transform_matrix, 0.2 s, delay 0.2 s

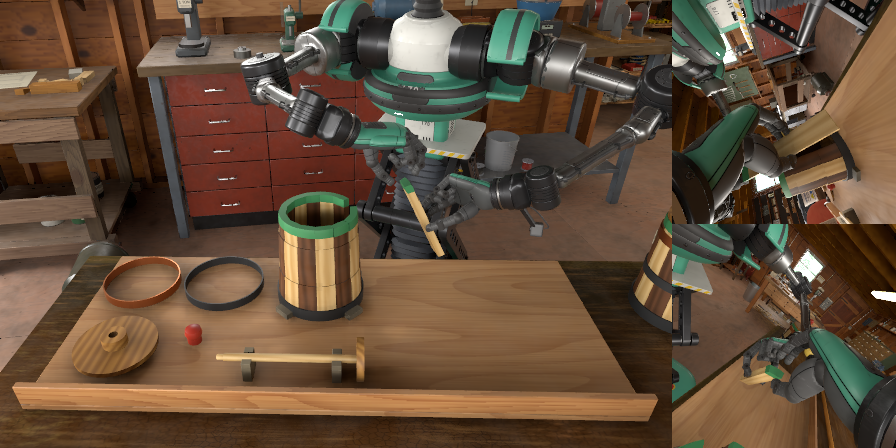R 440 95 1037, -27 31 -91, -59 69 41, 32, tips 15 23 124, 24 71 126, 6 70 125, -10 40 66, -21 39 60. L 399 142 925, 58 -68 -45, 76 65 0, 28, tips 15 -24 124, 23 -67 125, 6 -67 125, -10 -42 56, -22 -42 51. Base. Camera 1251 368 1440, -76 -39 -52, -45 90 -1
right matrix: -0.760 -0.594 -0.265 0.440 -0.650 0.692 0.314 0.095 -0.003 0.411 -0.912 1.037; gripper: 0.032; thumb: 0.015 0.023 0.124; index: 0.024 0.071 0.126; middle: 0.006 0.070 0.125; ring: -0.010 0.040 0.066; little: -0.021 0.039 0.060
left matrix: -0.296 0.757 0.583 0.399 0.340 0.654 -0.676 0.142 -0.893 -0.002 -0.451 0.925; gripper: 0.028; thumb: 0.015 -0.024 0.124; index: 0.023 -0.067 0.125; middle: 0.006 -0.067 0.125; ring: -0.010 -0.042 0.056; little: -0.022 -0.042 0.051
base: 0.000 0.000 0.000

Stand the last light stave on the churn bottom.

right matrix: -0.760 -0.594 -0.264 0.440 -0.650 0.693 0.313 0.095 -0.003 0.410 -0.912 1.037; gripper: 0.033; thumb: 0.016 0.024 0.124; index: 0.023 0.071 0.126; ring: -0.010 0.041 0.066
left matrix: -0.293 0.762 0.577 0.398 0.342 0.647 -0.681 0.141 -0.893 -0.002 -0.451 0.925; gripper: 0.013; thumb: 0.018 -0.049 0.117; index: 0.023 -0.056 0.123; middle: 0.006 -0.058 0.121; ring: -0.011 -0.042 0.056
